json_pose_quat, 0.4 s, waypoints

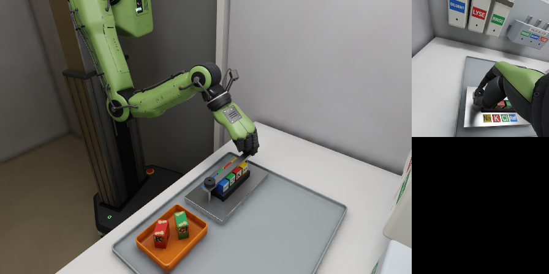R 579 -233 93, 18 22 -96, 80 -60 1, 11, tips 15 29 124, 16 65 125, 6 45 63, -10 42 56. Camera 708 -832 537, -32 76 -56, 92 39 0
{"arm": {"position": [0.579, -0.233, 0.093], "rotation": [0.059, -0.883, -0.446, -0.134], "gripper": 0.011, "thumb": [0.015, 0.029, 0.124], "index": [0.016, 0.065, 0.125], "middle": [0.006, 0.045, 0.063], "ring": [-0.010, 0.042, 0.056]}}

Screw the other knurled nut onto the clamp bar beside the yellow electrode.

{"arm": {"position": [0.577, -0.235, 0.093], "rotation": [0.089, -0.903, -0.345, -0.240], "gripper": 0.000, "thumb": [0.018, 0.049, 0.117], "index": [0.018, 0.046, 0.118], "ring": [-0.011, 0.043, 0.055]}}
